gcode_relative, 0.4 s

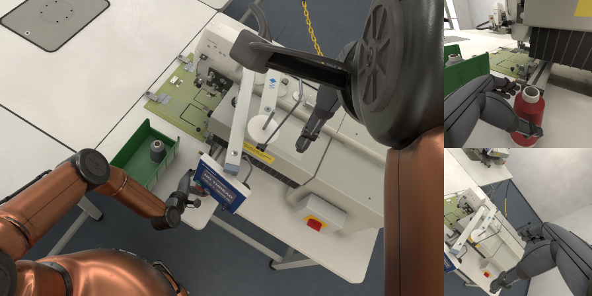R 411 -125 866, 0 0 -100, 100 0 0, 81, tips 13 -10 103, 18 89 104, 3 90 105, -11 90 102. L 516 13 91, 59 -52 -61, -66 -75 0, 71, tips 12 2 105, 18 -82 105, 3 -82 105, -11 -83 102. Camera 188 -84 1121, 43 9 -90, 49 -86 15

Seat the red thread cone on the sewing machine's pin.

T1 G91 G1 X0.0 Y-0.1 Z0.0
T2 G91 G1 X6.5 Y-5.6 Z-7.0 A0.0 B0.0 C0.0 S72.7
T2 M100 (middle) 0.0 -1.1 0.0
